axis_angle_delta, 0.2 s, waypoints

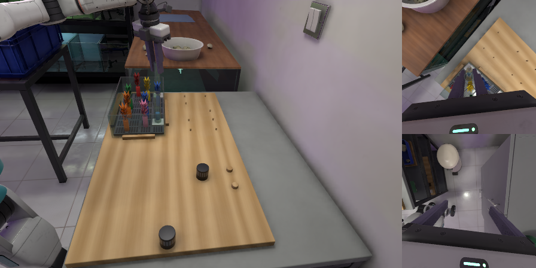R 460 -420 233, 0 0 -100, 0 -100 0, 128. L 325 652 146, 6 12 -99, 89 -46 -1, 24. Base. Camera 542 -206 486, -3 81 -59, 100 8 6

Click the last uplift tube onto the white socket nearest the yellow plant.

right position: 0.0 0.0 0.0
left position: -0.1 0.0 -1.5; rotation: -0.34 -0.93 -0.11 0.2; gripper: 0.0
base: 0.0 0.0 0.0
